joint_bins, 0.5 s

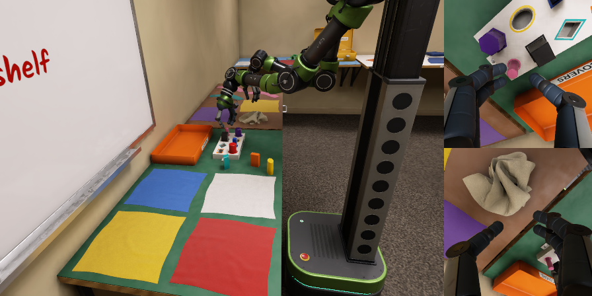R joints 11 -3 115 -21 -78 -148, 473 -342 152, -1 0 -100, -70 71 1, 43, tips 0 -30 145, 12 30 147, -12 30 147. L joints -38 31 59 -38 -88 -90, 573 -88 97, 0 -4 -100, 64 77 -3, 32, tips 0 25 145, 12 -25 146, -12 -24 146. Torso joints 719. Base. Camera 314 1162 614, 20 -87 -46, -98 -20 -6

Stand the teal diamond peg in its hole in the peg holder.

128 128 128 128 128 128 88 128 128 128 128 128 128 128 128 128 152 85 194 136 145 64 78 128 130 128 128 127 128 128 126 128 128 128 128 128
